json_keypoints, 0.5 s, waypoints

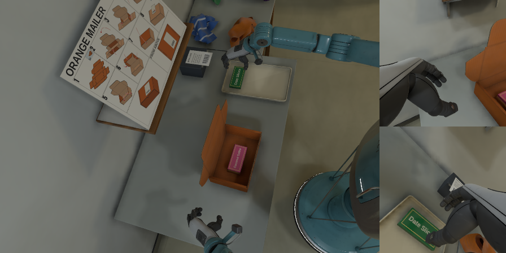R 634 -390 876, 0 0 -100, 100 1 0, 66, tips 15 6 125, 21 87 126, 4 87 125. L 579 257 965, -3 -55 -84, -100 5 0, 50, tips 15 -14 125, 21 -79 125, 4 -79 125. Base. Camera 437 335 1906, 28 -35 -89, -94 -28 -18
{"right": {"points": [634.2, -389.8, 996.4, 591.6, -389.8, 876.2, 677.4, -389.4, 876.5], "thumb": [14.8, 6.3, 124.8], "index": [21.2, 86.8, 125.6], "middle": [4.2, 87.2, 125.3]}, "left": {"points": [581.7, 322.6, 1066.0, 543.4, 258.9, 965.4, 613.7, 255.3, 965.6], "thumb": [15.2, -13.8, 124.6], "index": [21.0, -79.2, 125.2], "middle": [3.9, -79.1, 125.5]}, "base": [0.0, 0.0, 0.000]}

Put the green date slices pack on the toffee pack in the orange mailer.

{"right": {"points": [634.3, -389.3, 919.5, 592.8, -388.8, 799.5, 676.0, -389.5, 799.5], "thumb": [14.9, 7.8, 123.8], "index": [21.2, 86.7, 125.6], "middle": [4.3, 86.6, 125.3]}, "left": {"points": [581.6, 322.6, 1066.0, 543.6, 258.9, 965.4, 613.4, 255.3, 965.5], "thumb": [15.2, -14.0, 124.6], "index": [20.9, -78.8, 125.3], "middle": [3.9, -79.0, 125.5]}}
